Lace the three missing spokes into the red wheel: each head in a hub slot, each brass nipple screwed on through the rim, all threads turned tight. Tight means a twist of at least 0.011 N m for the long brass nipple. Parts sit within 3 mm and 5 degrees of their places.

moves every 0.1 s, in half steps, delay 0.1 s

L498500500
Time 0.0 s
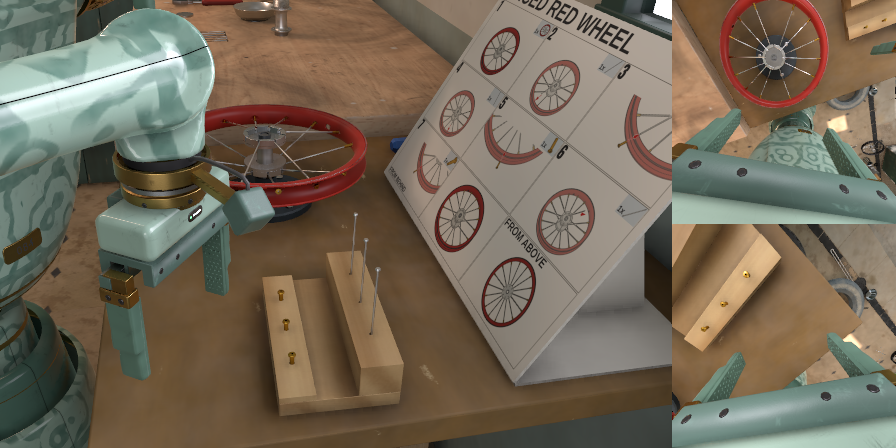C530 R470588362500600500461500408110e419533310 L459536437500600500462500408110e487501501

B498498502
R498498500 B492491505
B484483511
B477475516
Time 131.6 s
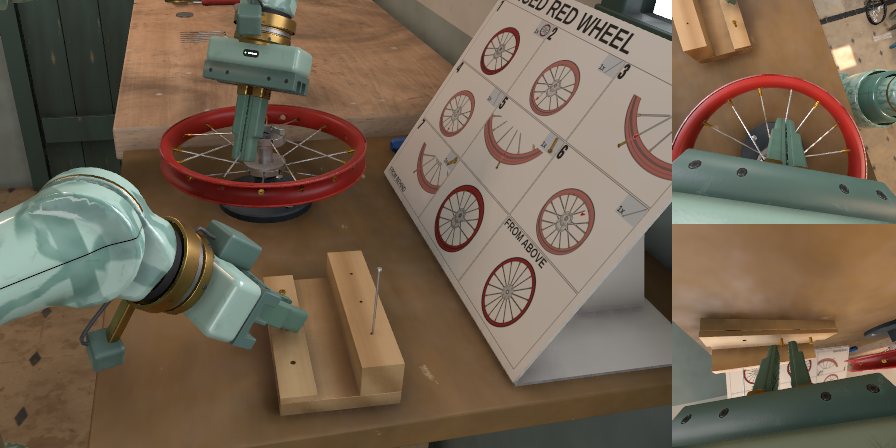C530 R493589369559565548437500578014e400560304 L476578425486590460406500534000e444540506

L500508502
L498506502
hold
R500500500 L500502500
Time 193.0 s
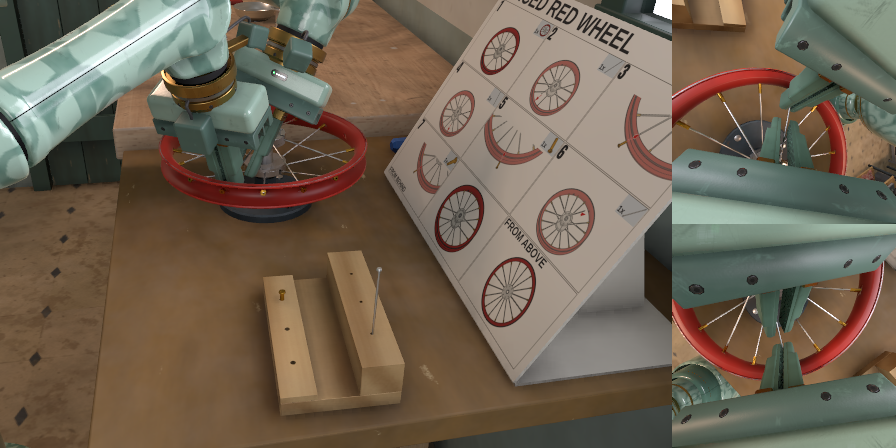C530 R474582417511594533595500468003e421548347 L475580424454583470411458520010e449535495

L495492497516488548500
hold
hold
L498500498499500496500
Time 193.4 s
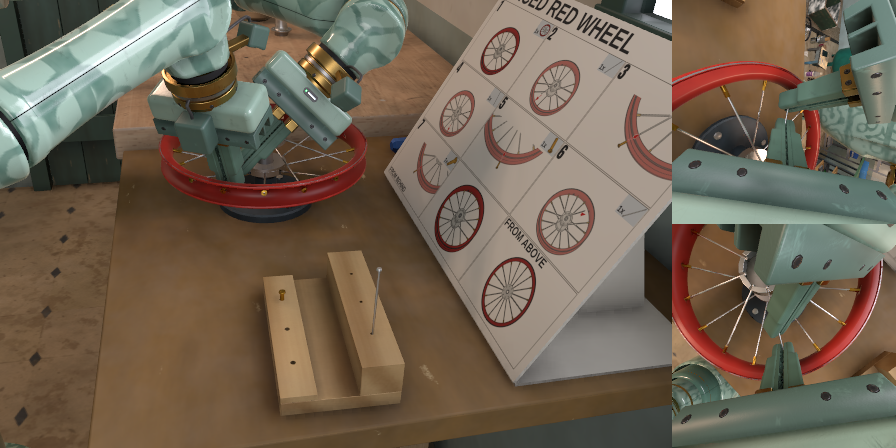C530 R474582417512594533595500468003e421548346 L475579424433569473427432509000e452535480

L500500498495502487500
L500502498491506473500
L502502498488510460500
L502502498484512452500
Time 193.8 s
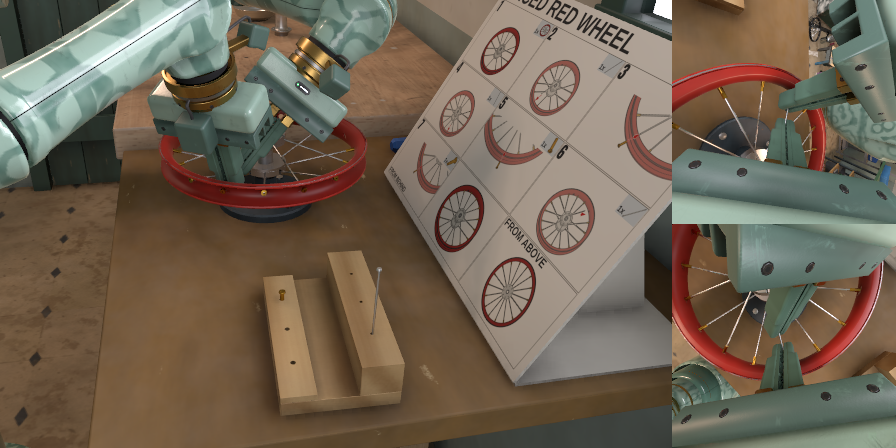C530 R474582417511594533595500468003e421548346 L475580424442577472418444514000e451535484

L504502497481512449500
L504502497481512447500
L504500497481512449500
L504500497481512449500
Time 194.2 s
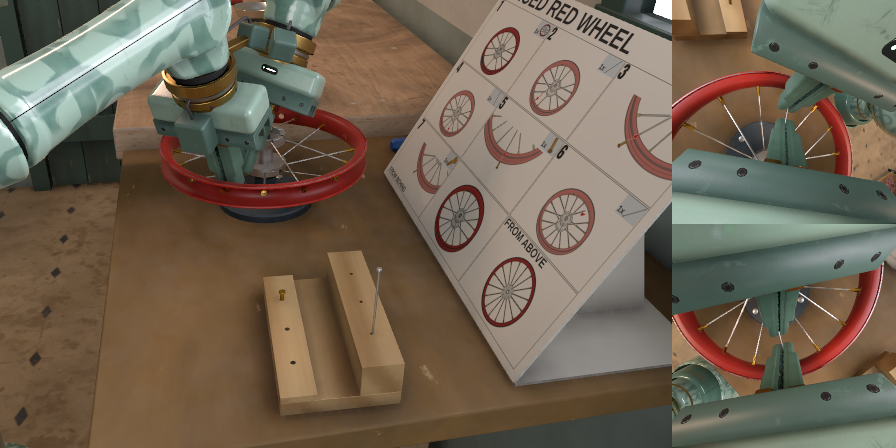C530 R474582417511594533595500468003e421548346 L476580424473590465405482527000e448535498

L503500495481512449500
L503500495481512449500
L503498495481512449500
L503498495481512449500
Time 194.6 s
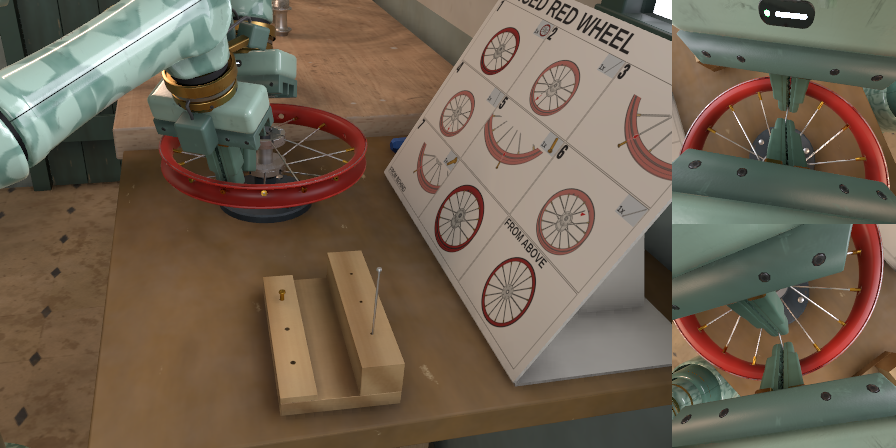C530 R474582417511594533595500468003e421548346 L477580424505589454409523535000e441538511

L503498495481512449500
L503498495482512451500
L503498495483510458500
L501498496487508468510
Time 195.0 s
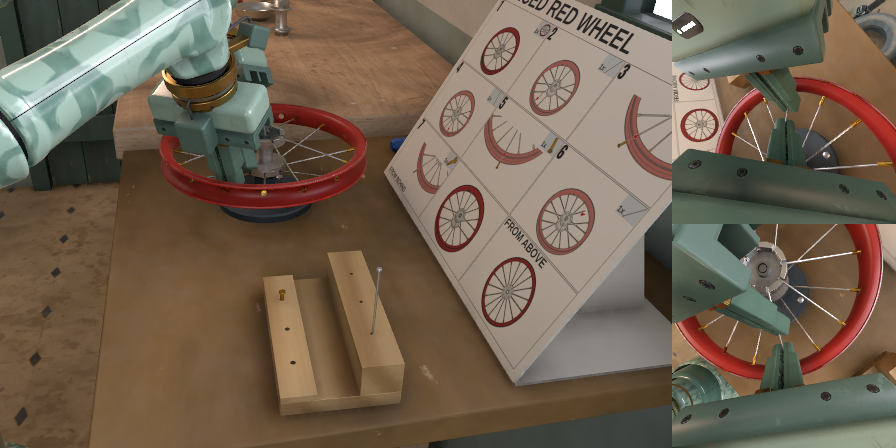C530 R474582417512594533595500468003e421548346 L478580423532575442429559537000e434542521

L499498496492504481500
L500500498500500500500
L500504500513492534500
L498506502524484569500e550466443
